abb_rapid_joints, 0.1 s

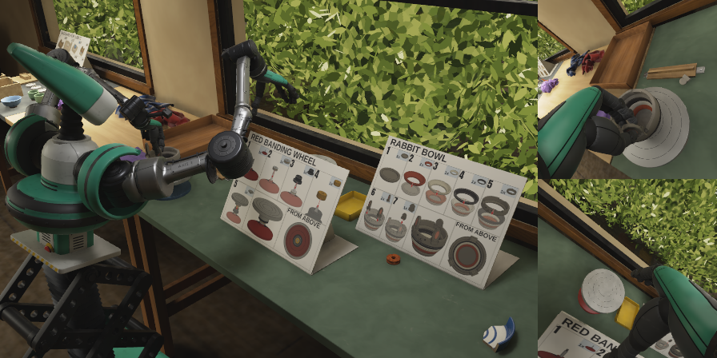R joints 121 55 -71 89 -104 95 -143, 581 -290 1152, 1 0 -100, 99 -12 1, 96, tips 15 -22 117, 21 117 119, 4 116 119, -13 117 115, -29 114 95. L joints 145 30 -109 131 90 -95 128, 405 80 984, 4 2 -100, -82 -56 -5, 3, tips 15 -38 124, 24 -56 125, 6 -55 125, -10 -43 56, -22 -41 51. Torso joints 177. Base. Camera -593 -1348 1713, 65 61 -45, 66 -75 -6
T_ROB_R: MoveAbsJ [120.6,54.5,-71.0,88.9,-104.3,95.5,-142.6], vmax, fine, tool0;
T_ROB_R: g_MoveTo 96.0;
T_ROB_R: Set_thumb [15.2,-22.2,117.2];
T_ROB_R: Set_index [20.8,116.6,119.3];
T_ROB_R: Set_middle [3.9,116.5,119.0];
T_ROB_R: Set_ring [-12.6,116.9,115.5];
T_ROB_R: Set_little [-28.5,113.9,95.3];
T_ROB_L: MoveAbsJ [145.4,30.4,-109.1,130.9,89.5,-94.6,127.5], vmax, fine, tool0;
T_ROB_L: g_MoveTo 3.0;
T_ROB_L: Set_thumb [14.5,-37.7,123.9];
T_ROB_L: Set_index [23.9,-56.2,125.2];
T_ROB_L: Set_middle [5.9,-55.3,125.3];
T_ROB_L: Set_ring [-10.0,-43.1,55.9];
T_ROB_L: Set_little [-21.8,-41.5,50.9];
Set_torso [177.4];
Set_base [0.0,0.0,0.0];

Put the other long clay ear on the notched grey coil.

T_ROB_R: Set_thumb [14.7,-22.5,116.6];
T_ROB_R: Set_index [21.3,119.2,116.4];
T_ROB_R: Set_ring [-12.5,116.5,116.1];
T_ROB_R: Set_little [-28.5,114.1,95.5];
T_ROB_L: MoveAbsJ [144.9,30.1,-109.5,131.4,88.6,-94.3,128.6], vmax, fine, tool0;
T_ROB_L: g_MoveTo 0.0;
T_ROB_L: Set_thumb [14.9,-51.9,118.8];
T_ROB_L: Set_index [22.4,-48.6,122.3];
T_ROB_L: Set_middle [5.4,-47.7,121.7];
T_ROB_L: Set_ring [-10.1,-43.4,55.7];
T_ROB_L: Set_little [-21.4,-41.5,50.9];
Set_base [0.1,0.0,0.0];
